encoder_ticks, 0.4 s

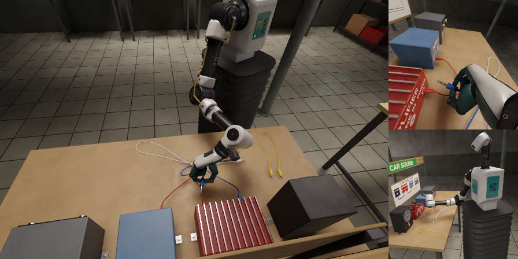R joints 10 27 84 -20 -97 133, 397 -565 76, 37 -31 -88, -65 -76 0, 3, tips 17 34 106, 18 58 108, 6 46 62, -10 44 55, -22 43 50. Torso joints 444. Base. Camera 622 -784 716, -54 41 -74, 57 82 3
2162,2358,3003,1825,943,3560,3,17,34,106,18,58,108,6,46,62,-10,44,55,-22,43,50,444,0,0,2048

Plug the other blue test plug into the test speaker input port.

2163,2361,2997,1831,948,3562,0,19,43,102,20,47,101,6,46,62,-10,43,56,-22,43,50,444,34,90,2112
